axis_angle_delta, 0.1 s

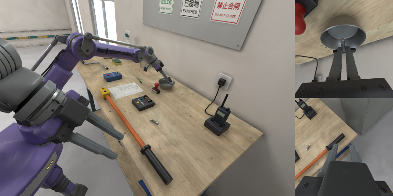R 429 -13 278, 60 22 -77, 0 -96 -27, 32. L 505 746 77, 62 18 -76, -27 96 0, 9. Camera 523 -184 536, -13 81 -58, 98 20 5

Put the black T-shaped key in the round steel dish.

left position: 0.0 -0.1 -1.1; gripper: 0.0
